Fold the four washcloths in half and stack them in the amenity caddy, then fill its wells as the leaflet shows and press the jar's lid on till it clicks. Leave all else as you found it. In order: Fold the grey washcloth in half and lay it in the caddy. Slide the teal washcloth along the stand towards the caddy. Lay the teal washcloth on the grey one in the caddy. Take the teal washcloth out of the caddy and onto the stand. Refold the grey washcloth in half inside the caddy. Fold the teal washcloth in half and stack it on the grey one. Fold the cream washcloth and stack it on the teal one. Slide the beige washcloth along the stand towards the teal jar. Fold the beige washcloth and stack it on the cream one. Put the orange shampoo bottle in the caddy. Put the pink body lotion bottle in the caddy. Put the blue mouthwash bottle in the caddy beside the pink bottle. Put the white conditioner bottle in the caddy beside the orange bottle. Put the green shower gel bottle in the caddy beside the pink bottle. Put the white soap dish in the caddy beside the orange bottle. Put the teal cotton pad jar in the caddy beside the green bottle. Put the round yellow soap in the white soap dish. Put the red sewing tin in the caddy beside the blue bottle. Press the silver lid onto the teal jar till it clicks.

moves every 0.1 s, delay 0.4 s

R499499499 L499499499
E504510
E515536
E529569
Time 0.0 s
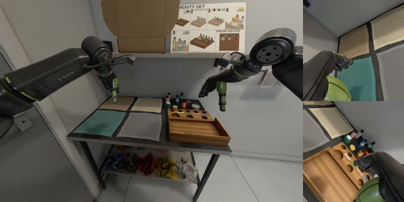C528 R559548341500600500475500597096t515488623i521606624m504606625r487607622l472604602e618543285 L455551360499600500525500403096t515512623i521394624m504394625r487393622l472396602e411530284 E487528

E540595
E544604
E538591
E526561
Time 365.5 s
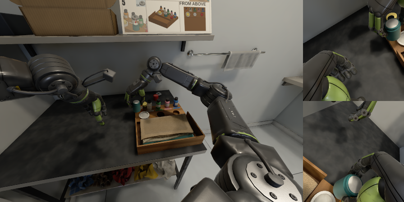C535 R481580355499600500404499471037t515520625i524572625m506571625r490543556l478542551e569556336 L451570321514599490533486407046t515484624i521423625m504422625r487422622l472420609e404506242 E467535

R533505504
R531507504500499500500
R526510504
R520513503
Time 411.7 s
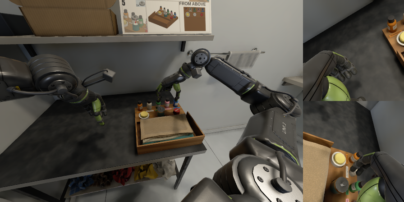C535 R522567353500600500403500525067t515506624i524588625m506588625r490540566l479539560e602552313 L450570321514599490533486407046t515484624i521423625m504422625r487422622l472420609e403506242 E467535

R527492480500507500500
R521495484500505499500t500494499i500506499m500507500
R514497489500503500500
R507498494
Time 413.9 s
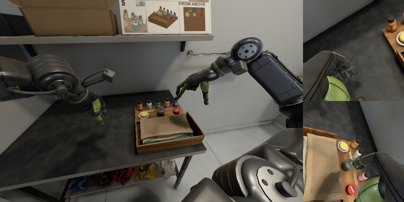C535 R542560339500600500409500541096t515488623i524604625m506606625r490540566l479539560e613554296 L450570321514599490533486407046t515484624i521423625m504422625r487422622l472420609e403506242 E467535

hold
hold
hold
hold
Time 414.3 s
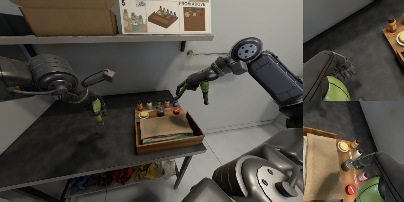C535 R542560339500600500409500541096t515488623i524604625m506606625r490540566l479539560e613554296 L450570321514599490533486407046t515484624i521423625m504422625r487422622l472420609e403506242 E467535

done
